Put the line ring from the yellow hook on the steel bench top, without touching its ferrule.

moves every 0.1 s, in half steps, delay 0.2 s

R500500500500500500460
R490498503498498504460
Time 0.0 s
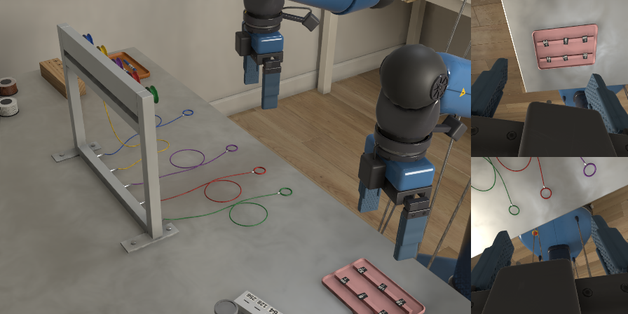C533 R512641520500600500470500595094e571603570 L552641420500600500470500595094e609606471

R472494506495498512460
R449492511491496519460
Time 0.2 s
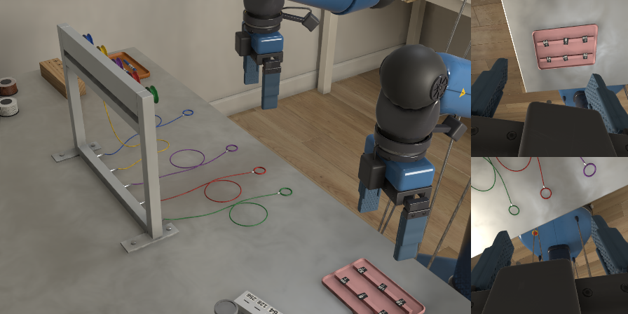C533 R511641520499600499469500595086e571603570 L552641420500600500470500595094e609606471

R429488517486492527471
R418484521484490531500
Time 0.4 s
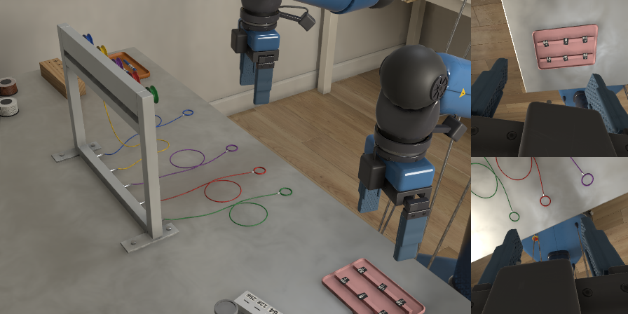C533 R506640521492600496468501595057e571604571 L552641420500600500470500595094e609606471

R416480520484492533500
R418480521484492533500
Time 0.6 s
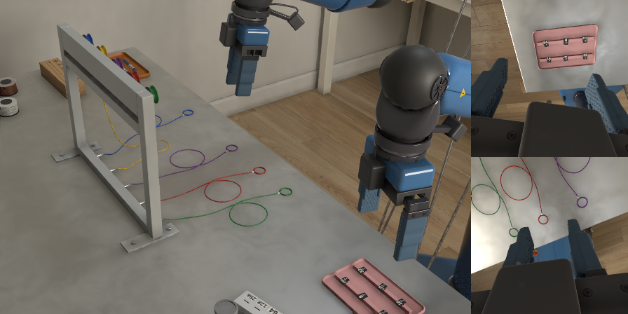C533 R497639523481598490464503593042e570604574 L552641420500600500470500595094e609606471

R418480521484492535500
R418480521484492535500
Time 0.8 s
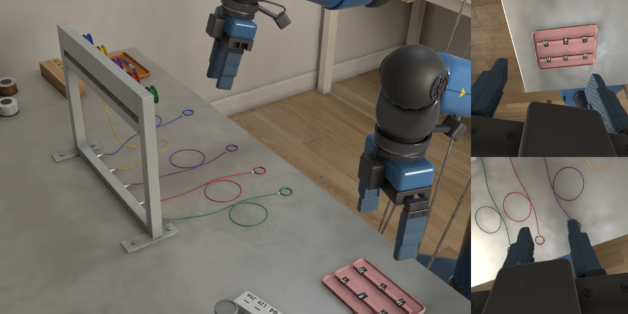C533 R488636526470594483461504592042e570605576 L552641420500600500470500595094e609606471

R418480521484492533500
R416480520484492533500
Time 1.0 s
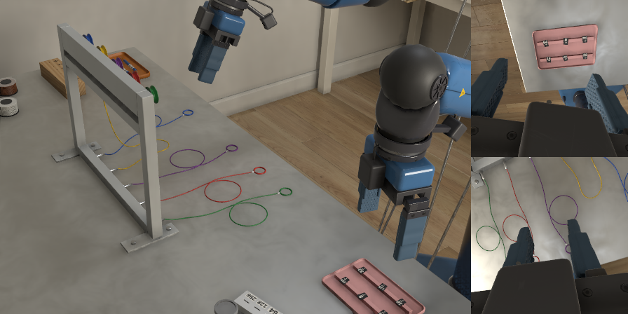C533 R479634528459588476458504591042e570605578 L552641420500600500470500595094e609606471

R417480518484490533500
R417482514484490533500
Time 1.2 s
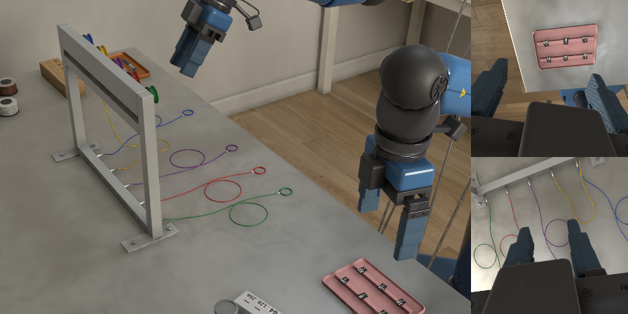C533 R470632530449581470454504589042e569605580 L552641420500600500470500595094e609606471

R417484510484492535500
R423488505484492535500
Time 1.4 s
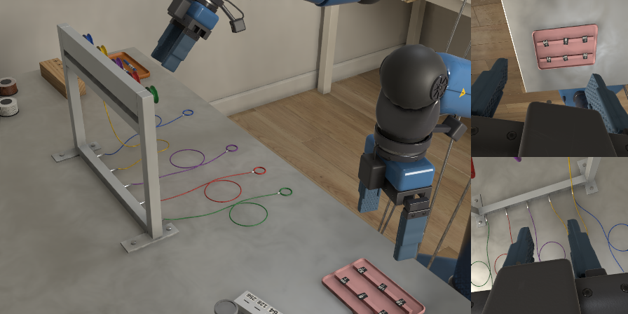C533 R460630532441572463450504587042e568605582 L552641420500600500470500595094e609606471

R436492500484492533500
R450494499486492529500
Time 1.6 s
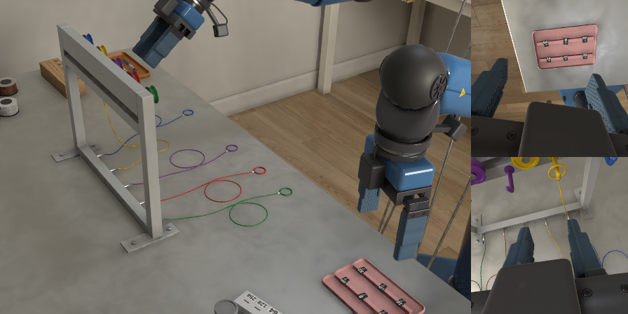C533 R452629533434562457447502585042e566604583 L552641420500600500470500595094e609606471

R462496497488494523500
R478498495493496514500
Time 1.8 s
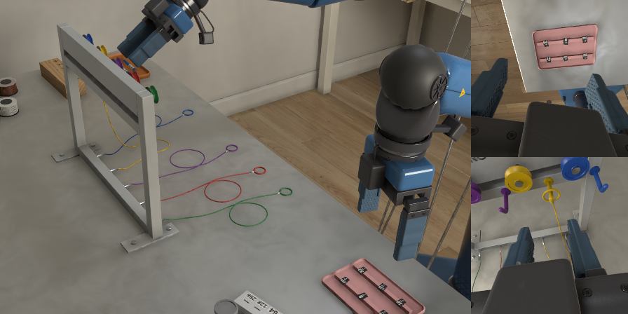C533 R446629533429552452445501583042e564604584 L552641420500600500470500595094e609606471

hold
R500500500498500502500
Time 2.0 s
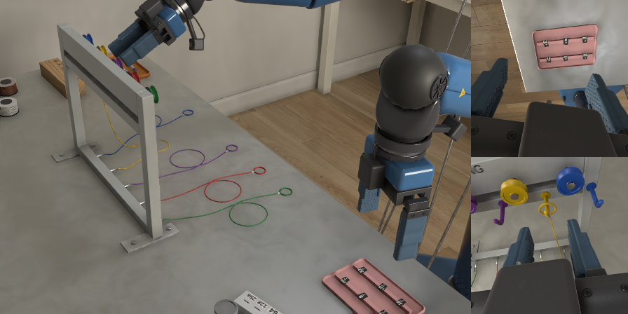C533 R443628532427546450443500582042e563603584 L552641420500600500470500595094e609606471

hold
hold
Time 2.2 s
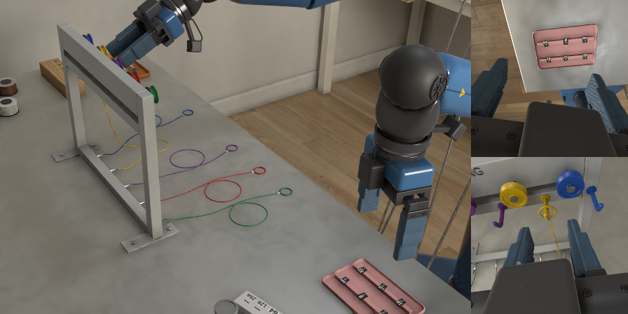C533 R443628532427545449443500582042e563603584 L552641420500600500470500595094e609606471

R498500498
R485508487
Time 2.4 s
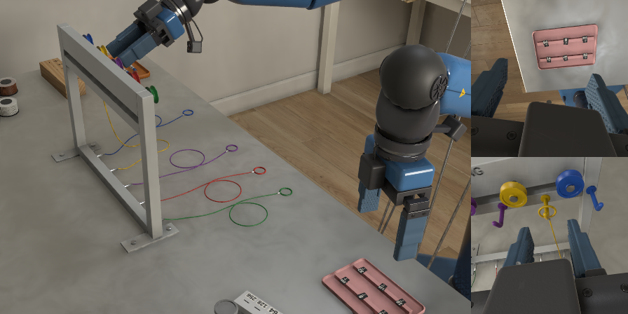C533 R443629532427545449443500582042e563603584 L552641420500600500470500595094e609606471

R472514476500502500500
R468516474
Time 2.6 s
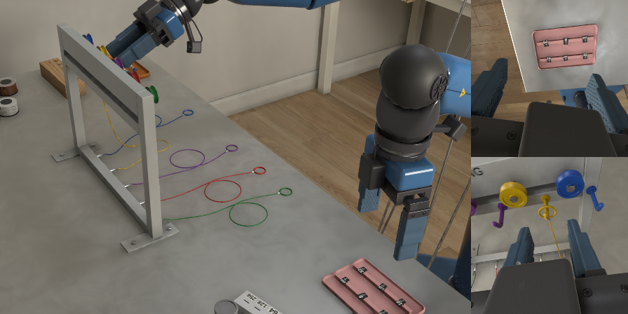C533 R442629531427545449443500582042e561602583 L552641420500600500470500595094e609606471

R471516478
R481510485
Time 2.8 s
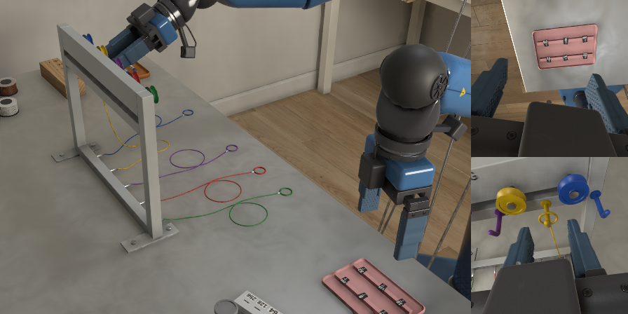C533 R438631528426545450444500583042e557600581 L552641420500600500470500595094e609606471

R489506491500500500477
hold
